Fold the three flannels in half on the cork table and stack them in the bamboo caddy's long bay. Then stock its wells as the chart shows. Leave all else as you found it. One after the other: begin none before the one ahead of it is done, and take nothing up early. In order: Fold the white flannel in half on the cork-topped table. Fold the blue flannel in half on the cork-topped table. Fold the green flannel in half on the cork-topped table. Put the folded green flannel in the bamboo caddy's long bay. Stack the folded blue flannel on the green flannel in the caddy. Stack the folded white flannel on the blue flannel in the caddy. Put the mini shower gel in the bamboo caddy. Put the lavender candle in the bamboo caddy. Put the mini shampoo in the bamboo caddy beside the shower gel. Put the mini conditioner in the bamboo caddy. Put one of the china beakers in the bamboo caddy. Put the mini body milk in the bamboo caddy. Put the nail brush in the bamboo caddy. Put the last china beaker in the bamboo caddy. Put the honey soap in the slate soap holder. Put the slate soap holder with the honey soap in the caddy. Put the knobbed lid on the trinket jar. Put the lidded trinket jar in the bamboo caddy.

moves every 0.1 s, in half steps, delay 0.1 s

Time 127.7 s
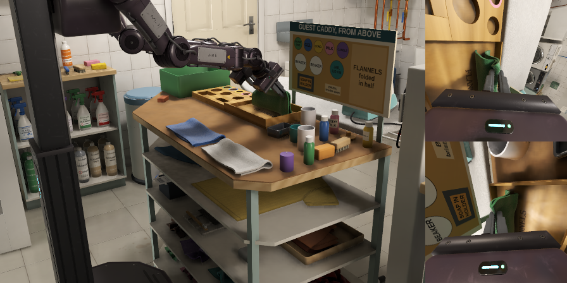C520 R565602670560572534437569465005e469545589 L544603709560572533563431535008e424544670

R525468515 L523470515502500498500
R523470513502500498500 L521472513
R518476509502500496500 L518476509
R512482505 L512480507500500498500
R506488502 L504486502
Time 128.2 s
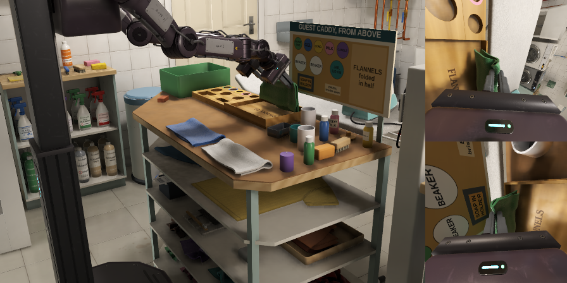C520 R572596674562571534438571465005e474540593 L551596713561571534562430535008e431538672

R500492500 L498494500
hold
hold
hold
hold
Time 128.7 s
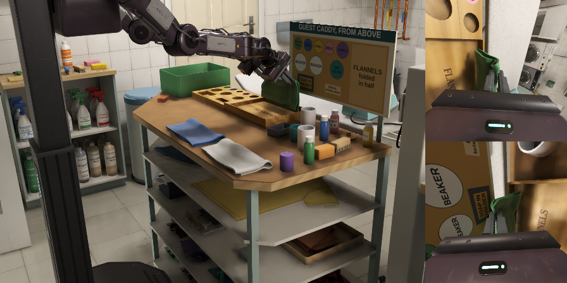C520 R573595675562571534438571465005e474539594 L552595713562571534562429535008e431538672

hold
L494494500
R496496496
hold
hold
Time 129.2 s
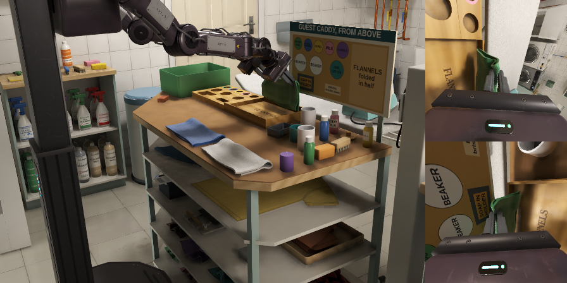C520 R573595674562571534438571465005e474539593 L552595713562571534562429535008e431538673

hold
hold
hold
hold
hold
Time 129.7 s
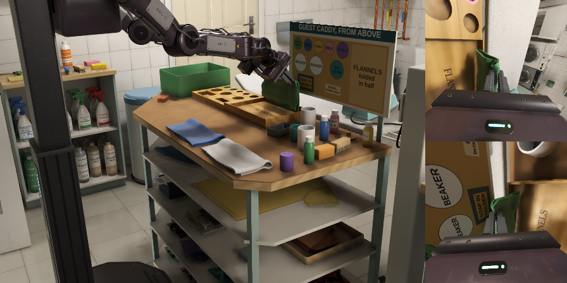C520 R573595674562571534438571465005e474539593 L552595713562571534562429535008e431538673

hold
R496500498 L494498498
R496504498 L494502498
R496508498 L494510500
R496514496 L496514498
R494518496 L494518498
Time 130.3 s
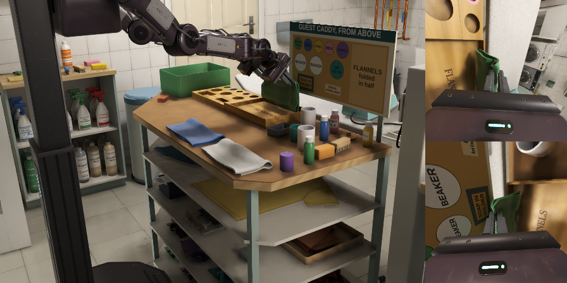C520 R573597674562571534438571465005e474539594 L551597713562571534562429535008e431537672

R492520494 L490518496
R488516493 L488516495
R486514491 L484516493
R484512489 L482512491
R482508489 L480508491
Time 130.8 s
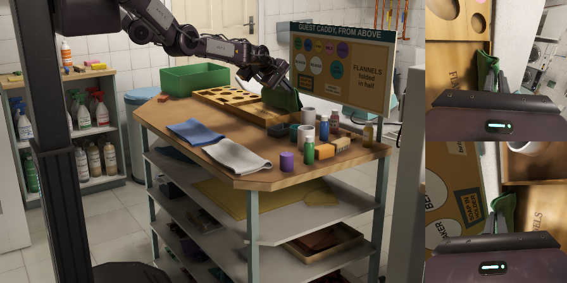C520 R571602673562571534438571466005e473540593 L550602712562571534562429535008e430539672

R480506489 L480506489
R481504487 L478504489
R479502487 L478502489
R479500487500500500500e486510499 L478500489500500502500
R481500487e488508499 L478500489
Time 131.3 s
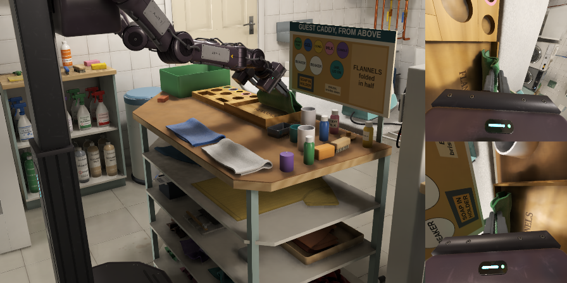C520 R567604671562571534438571465005e469545590 L545604710562571534562429535008e425544671

R480502489e490508496 L478500489e490512490
R480502489500502500500 L478502489
R481500487 L480500489
R482500489500500500500 L480500491
R484500491 L482500491
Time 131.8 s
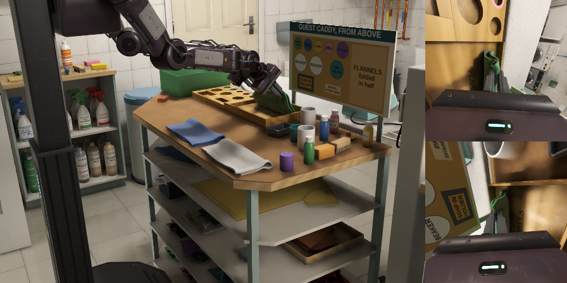C520 R561605668562571534438570466005e464549586 L540605707561571534562430535008e418549668

R488500491 L488500493
R492498494500500500500 L492500496500500502500
hold
hold
hold
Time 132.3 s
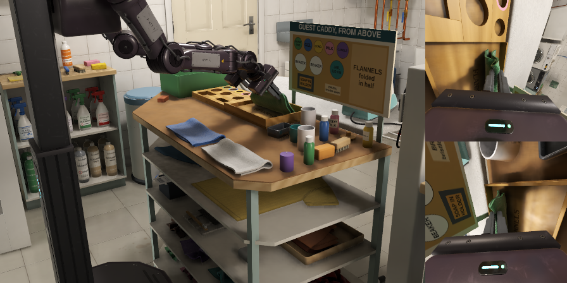C520 R559606667561572534437570465005e462550585 L538606706561572534563431535008e417550668

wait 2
R496500498500500500500 L496500498
R494502496 L494502498
R490506494 L490506496498500500500
R488508491498500502500 L486508493498500502500
R486510491 L484512491
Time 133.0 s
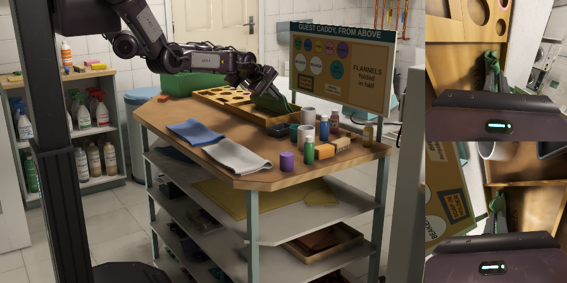C520 R558607666560572534437569465005e462551584 L537607705560572533563431535008e416550667

R484512491498500502500 L482514491500500502500
R482516489 L482516491498500504500
R482516489500500502500 L482514491
R482516491500500504500 L482514491498500502500
R484512491 L482514491500500502500
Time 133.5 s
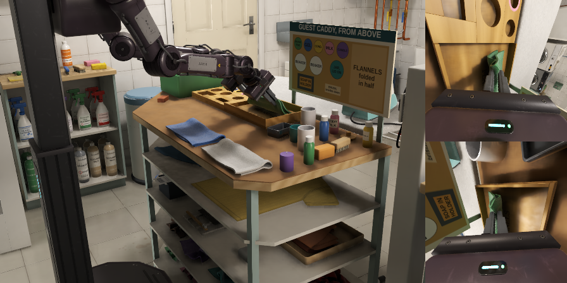C520 R555611664559574533435567464005e460552583 L533611703559574532565433536008e414552667

R482514489498500502500 L482514491500500502500
R482514489498500502500 L482514491498500504500
R484514491498500502500 L482516491
R484516491498500504500 L484514491498500502500
R484516491498500504500 L486516491498500504500
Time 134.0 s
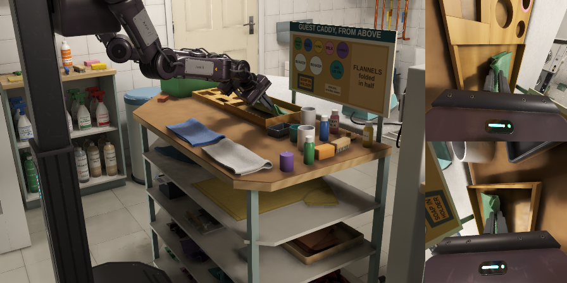C520 R551615662557576532434565463005e457554581 L529615701557576531567435537008e411553666

R486516491498500504500 L486516493
R488516491498500504500 L486516493500500504500
R488516493498500504500 L486516493498500504500
R488514493498502504500 L488514493498500504500
R490510494 L488512495498500504500
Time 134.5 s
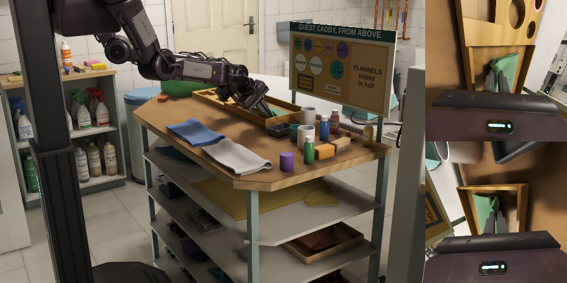C520 R547620660554579530431562462005e456554581 L526620699554578530569438538008e410554665

R492508496498500502500 L492506496
R494504496 L494504498
R496500498500500502500
hold
hold
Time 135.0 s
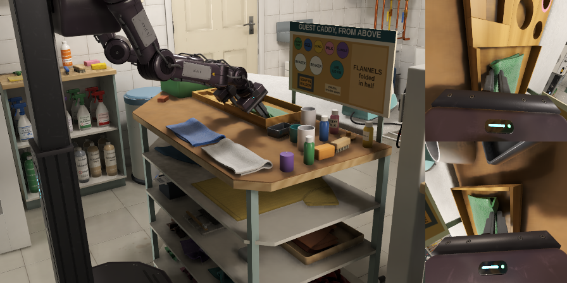C520 R546622660553580529430560461005e456554581 L525622698553580529570439539008e410554665

hold
hold
L498500500
R500498500
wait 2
R498498498
hold
L500498500
R500498500500500500513 L502496500500500500510
R502496500 L502494502
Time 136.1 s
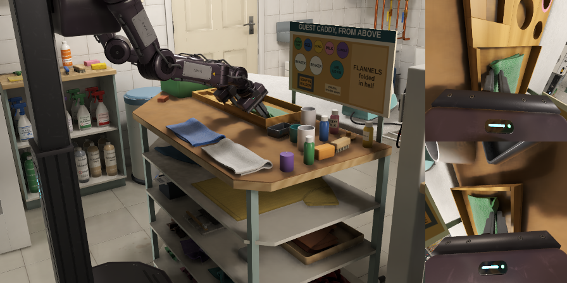C520 R546622660553580529430560461005e457554581 L525623698553580529570439539008e410554665

R504492502500500500519 L502494502500500500515
R504492502 L504494502
R502494502500500500525 L504494502500500500507
R500494500 L502492500
R498490498 L498490498
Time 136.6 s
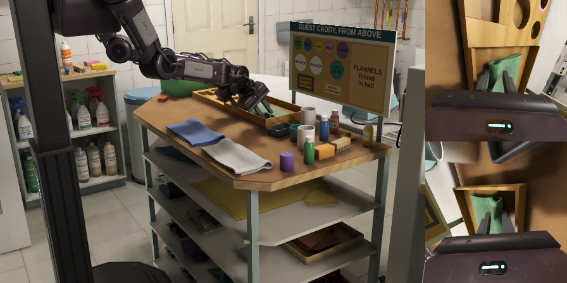C520 R548621661553580529430560461030e457554582 L526622699553580529570440539030e411553665

R492488496 L492486496
R486486493 L486486493
R484482489 L482482491
R482478489 L480478489
R477474487 L477472487
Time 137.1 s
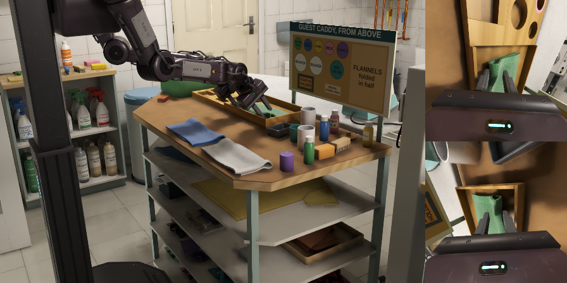C520 R546618659553580529430560462030e455555579 L524619698553580529570440539030e408555665

R473468485 L475468485e478510489
R469468479498500502500e477510483 L469470481498500504500
R463474474496500508503 L463474474496500508503
R455484468493500514500 L455484470493500514500
R450496462489500518505 L452494462489500518505
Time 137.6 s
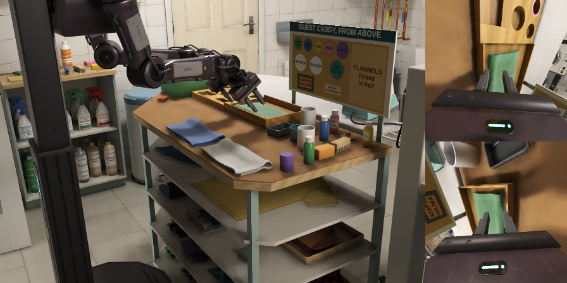C520 R537610654549582528428557460030e448559572 L515611693550582527572443540030e399558662

R444504455485500523500 L446504456487500523500
R440508451485500527503 L444508453487500527508
R438510451485500527500 L442510451485500529500
R440510449485500527503 L440508451483500527503
R438510449483500529500 L440508449485500527500
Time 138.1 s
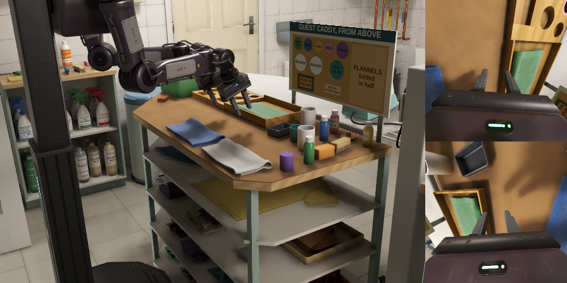C520 R521612641529594516417533454041e444560566 L500612680528595516583468546041e395560661

R438508449483500529500 L440508449485500529500
R438508451485500527500 L440508451485500529500
R438508451485500527505 L442508453485500527505
R444506455485500525500 L448506456485500525500
R454504462487500521500 L454504462487500521500
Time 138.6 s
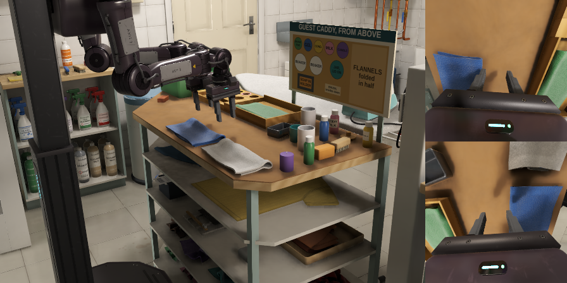C520 R504615628503600501413503451046e440561562 L485615667503600501588497548046e393560658

R465504472491500516500 L467504475491500516500
R479502483494500510500 L481502485496500510500
R490500494 L490500494
L496498498
hold
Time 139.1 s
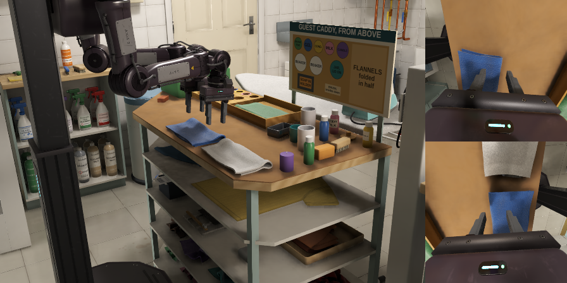C520 R498615623492600495413491452046e439561561 L478616662492600496587509548046e393560657

hold
R498502498 L498504498
R500510498 L500510498
R502518498 L502516496
R504522498 L504522494
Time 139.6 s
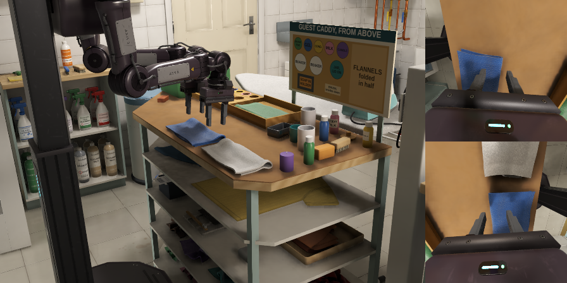C520 R498618623492600495413491452046e439561562 L479618662492600496587509548046e393560656

R504522498 L502524496
R502522498 L502522498
R500518498 L500518498
R498514500 L498516500
R498514500 L498514500
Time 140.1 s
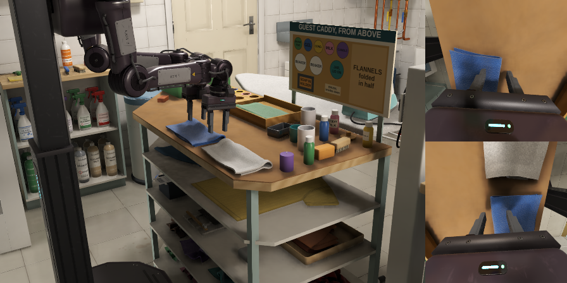C520 R499624622492600495413491452046e438561563 L480624661492600496587509548046e395560655

R500514500 L498514500
R500512498 L498512500
R498512498 L498510500
R498508500 L498508498
R498504500 L498504500
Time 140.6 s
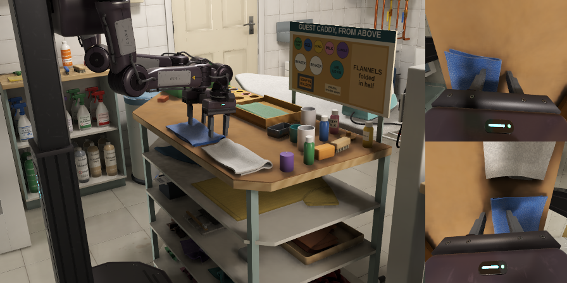C520 R500627622492600495413491452046e438561564 L480627661492600496587509548046e395560654

hold
L498500500
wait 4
R498500500500500500496 L498500500500500500496
hold
R496498500500500500492 L496500500500500500492
R494498498 L496500498
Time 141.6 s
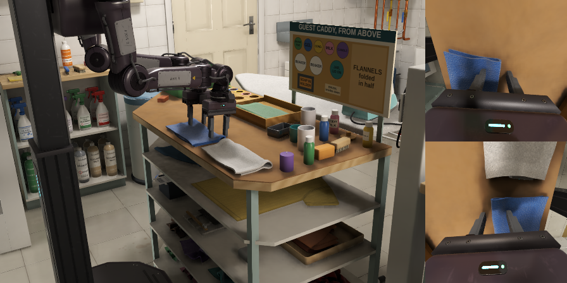C520 R499628622492600495413491452038e438561564 L480627661492600496587509548046e395560654

R494500498500500502496 L494500498498500502488
R494500498 L494498498
R496500498500500502495 L496500498500500502496
R494500498498500502500 L494500498500500502500
R494500498498500502496 L494500498498500502495
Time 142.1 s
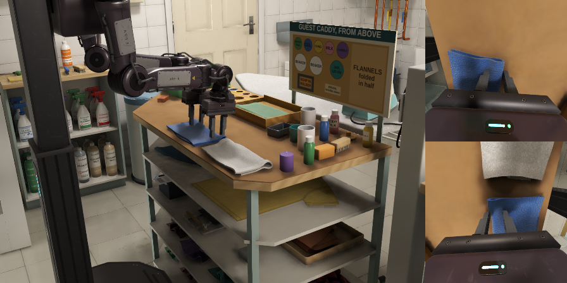C520 R499627622490599495413489452029e438561564 L479627660490599495587511548030e395559654

R494500496 L492500498
R494500496500502502496 L494500498498500502496
R492500496498500504500 L492500496
R492500496498500504495 L494500498498500504496
R492500496498500504500 L494500498
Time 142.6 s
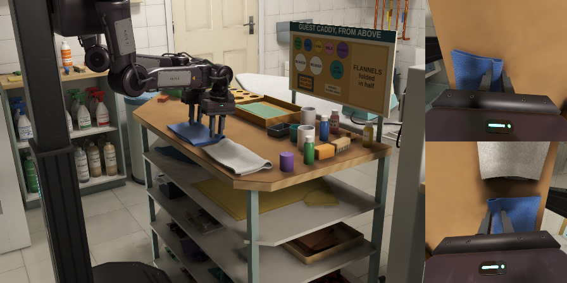C520 R497627621488599493413486452017e438561565 L477627660488599493587514548018e396559653

R494500498498500504496 L494500496498500504495
R494500498496500506500 L492500496498500506500
R494500498496500506494 L492500496498500506493
R492500498496500506500 L492500496496500506500
R494498496498500506500 L492500498496500506500
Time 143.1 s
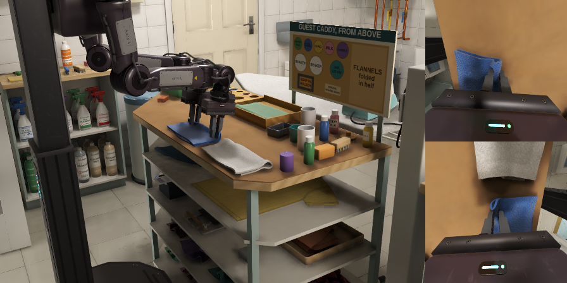C520 R497627621483598490414481452011e440561566 L477627659483598491586519547012e397559653

hold
R496500498
R496500498498500500495 L496500498500500502500
R494500498498500502500 L494498498498500504500
R494500498498500504500 L494498498498500504500
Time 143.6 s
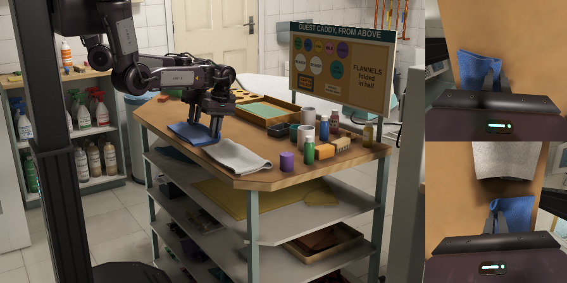C520 R496627620481598489415478453007e440561566 L476627659481598489585522547012e398559653

hold
R496500498
hold
hold
hold
R498496498 L496496498
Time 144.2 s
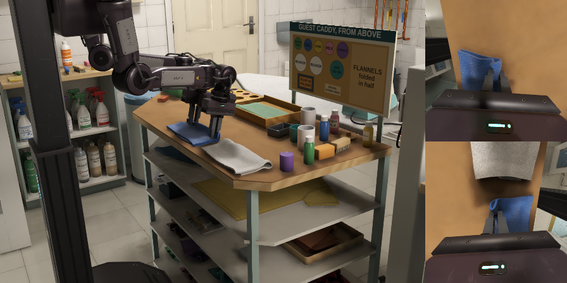C520 R495627620479597488415476453007e440561567 L476627659479597488585524547012e399559653

R498492498500500498500 L496492498500500498500
R496488498502500496500 L498486500502500496500
R496482498504500494500 L498482500504500494500
R498476500504500492500 L496476500504500492500
R500472500504500492490 L496472498504500492500
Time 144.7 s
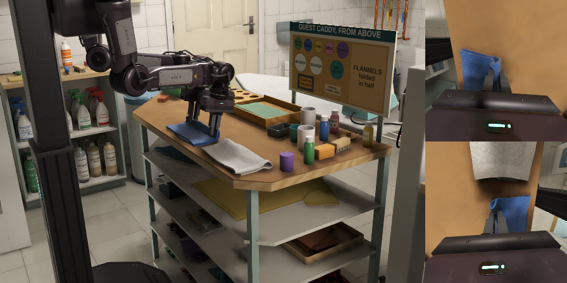C520 R495623620483598491414481452006e438561564 L475623659483598491586519547012e395560654

R498470500504500492500 L498470498504500492500
R498470500504500492500 L498470500504500492500
R498468500504500490500e505500482 L498470500504500492500
R500466500506500490500 L500466502506500490500
R502460502507500488500 L502460502507500486500
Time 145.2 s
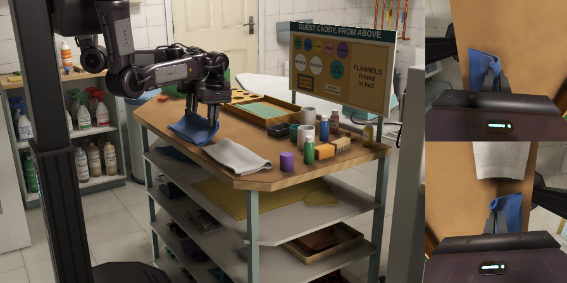C520 R495616620490599495413489452005e437561560 L475616659490599495587511548012e391560655

R504454504509500484500 L504456502509500484500
R506450502509500482500 L506452502509500484500
R508450504511500480500 L508448506509500482500
R512450511511500480500 L512450511511500480500
R517454517511500482500 L517454515511500482500
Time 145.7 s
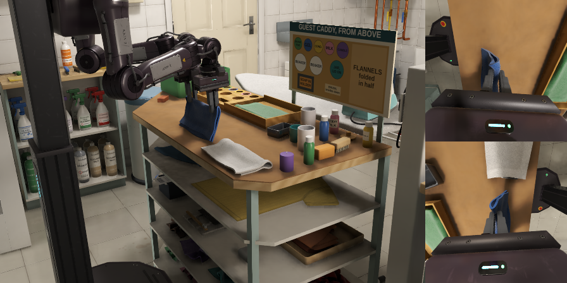C520 R498602621508600504413509452005e438561551 L478602660508600504587491548012e385561663

R531462527511500482500 L529462527509500482500
R540470538509500482500 L538470538509500482500
R548474546509500480500 L546474546511500482495
R554476550511500480500 L552478550511500482495
R554478552511500482500 L554478552509500482495
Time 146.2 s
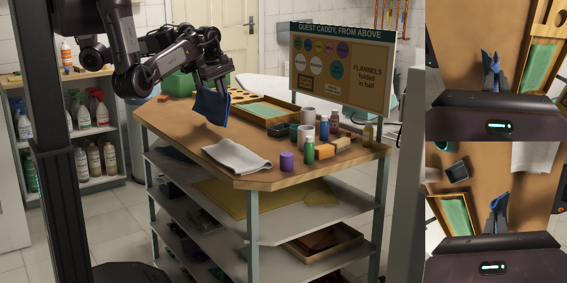C520 R510593632524596513416527453005e445560554 L489594671524596513584473546010e388560668

R554478552511500482500 L552478550509500480500
R554478552511500480500 L552478550511500480500
R554476552511500480500 L552478550511500482500
R554478550511500482500 L552480550511500482500
R554484546511500484500 L552484546509500482500
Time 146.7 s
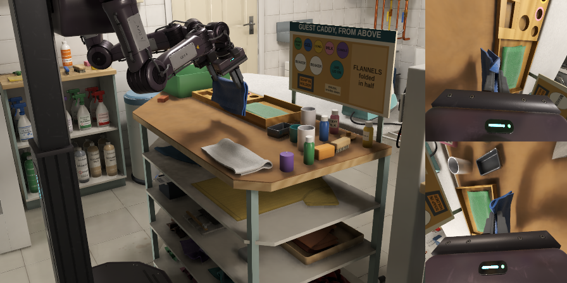C520 R525588647539589521422545457005e453559563 L504588685539589522578455543006e394558671

R552490540509500484500 L552488540507500484500
R550494536507500486500e514492539 L553494534507500488500
R553498532507500488500 L551500532507500488500
R553502530507500488500 L551502530507500488500
R551504528507500488500 L551502528506500490500
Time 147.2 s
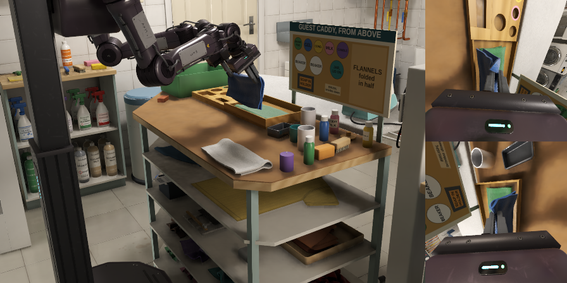C520 R541587657549583527428556460005e458556573 L520588695549583527572444540006e403556672

R551504526506500490500 L551502528506500490500
R551502528506500490500 L551502528506500490500
R551502528506500490500 L551504528504500490500
R551502528506500490500 L551504528504500490500
R551502528506500490500 L551502528506500490500
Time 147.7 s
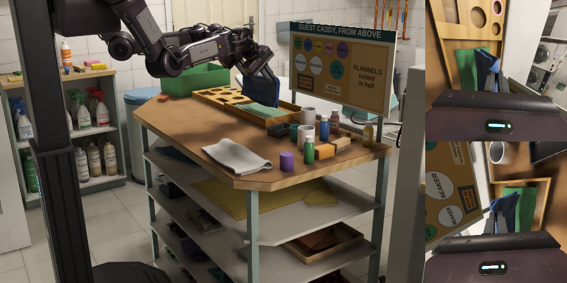C520 R554589665555577531432563463005e462552580 L533589703555578530568437538006e411552673

R545504524504500490500 L547502526506500490500
R539506522504500490500 L539506522504500490500
R529510517 L529510517
R522512511502500496500 L520514511502500496500
R514516505502500496500 L512516507502500496500
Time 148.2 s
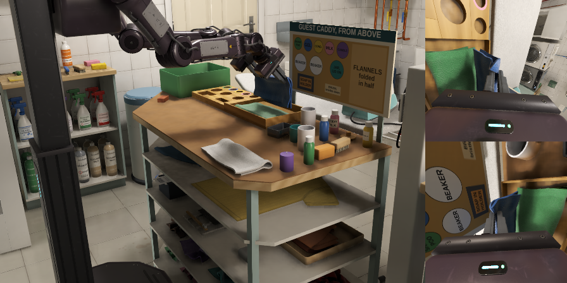C520 R566592671560572533437569465005e469546587 L545592709560572533563431535006e421545675

R508518502502500496500 L506518504
R504518502 L504518502
R502516502 L502518502502500498500
R498516498 L498514500
R494514496 L494514496
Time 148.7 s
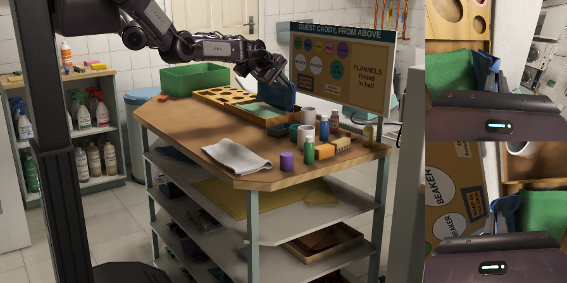C520 R568598672562571534438570466005e471544589 L547598711562571534562429534006e425543674

R492512494500500498500 L490512494
R488510493 L488510493
R488508491 L488508495
R488506491 L486508493
R486506491 L484506491
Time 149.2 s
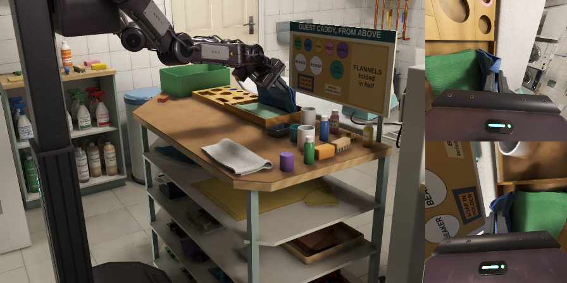C520 R566601671562571534438571466005e470545588 L545601709562571534562429534006e424544674

R482504491 L482504491
R482502489e488506499 L480500491
R480502489500500500500 L480502491
R480500489 L480500491498500500500
R480500489 L480502489498500502500e492508490
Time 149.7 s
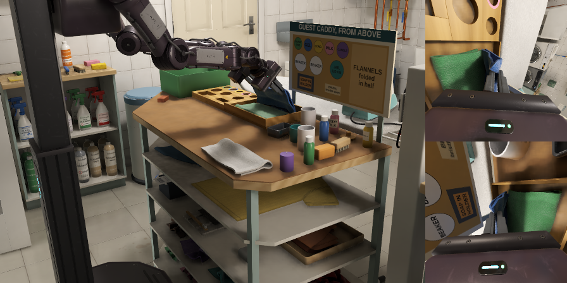C520 R561602669562571534438570465005e465549585 L540603707562571534562430535006e418548673

R482500489500500500500 L482500489
R483502487 L483502487
R484500489500500500500 L482500491
R484502491 L484500491
R490500496500500500500 L490498496500500500500
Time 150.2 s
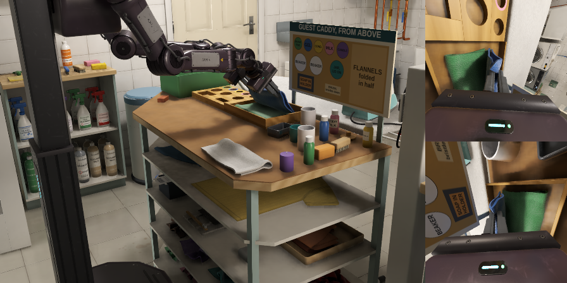C520 R557603666561572534437570465005e462552582 L537603704561572534563430535006e414551671

R494498496 L492500498
R496498498
hold
L498498498
hold
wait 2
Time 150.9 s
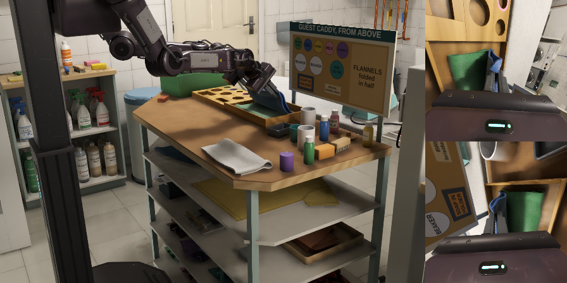C520 R557603666561572534437570465005e462552582 L536604704561572533563430535006e413551671

R496500498500500500500 L496498498
R494502496 L494502498
R490506494500500502500 L490506496500500502500
R488510493 L488510493
R486512491498500502500 L486514491498500502500
R484516491498500502500 L482516491498500504500
